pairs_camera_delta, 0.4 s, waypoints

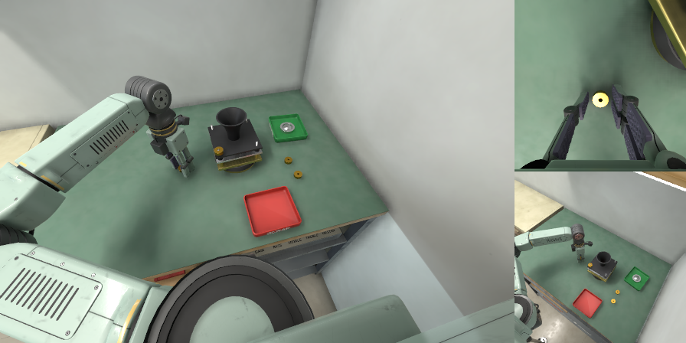R -236 -16 648, 0 62 79, 92 31 -25, 38. Base. Head -15 52. Camera 520, 0 -62 -79

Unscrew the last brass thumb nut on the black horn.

position x=+6 y=-29 z=-38 rotation rx=+0.0 ry=+11.9 rz=+15.2 grip=-5 | base forward=+0 left=+0 turn_left=+0.0
